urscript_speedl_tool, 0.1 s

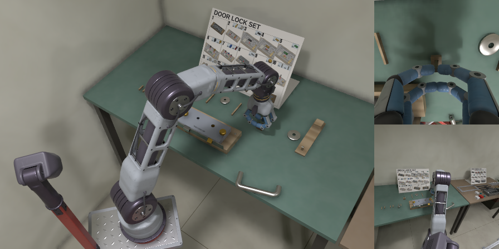R 172 1095 884, 0 100 0, 80 0 -61, 3, tips 19 -10 130, 18 9 130, -18 5 129, -18 -6 129. Base. Camera 1143, -8 77 63, 100 10 0

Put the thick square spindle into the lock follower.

speedl(in_tool([0.000, 0.000, -0.045, 0.00, 0.00, 0.00]), a=5)
rq_move(255)
set_thumb([0.000, 0.000, 0.000])
set_index([0.000, 0.000, 0.000])
set_middle([0.000, 0.000, 0.000])
set_ring([0.000, 0.000, 0.000])
set_base([0.000, 0.000, 0.00])
